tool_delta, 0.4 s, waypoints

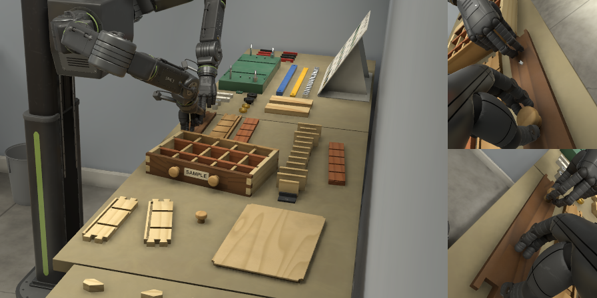R -84 695 1830, -1 100 -6, 23 6 97, 39, tips 13 14 104, 20 65 105, 5 65 105, -8 34 56, -18 33 50. L -44 683 1994, 0 100 0, 2 0 100, 19, tips 12 -24 104, 20 -55 106, 4 -56 105, -8 -35 47, -18 -35 43. Base. Camera 720, 2 38 93, 100 -4 0

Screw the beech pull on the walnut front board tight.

R500499507502500500501t500500500i500502501m500501501r499500500l500500500 L497499500500500540486t502482494i498512496m501508497r500500500l500500500 B500500500
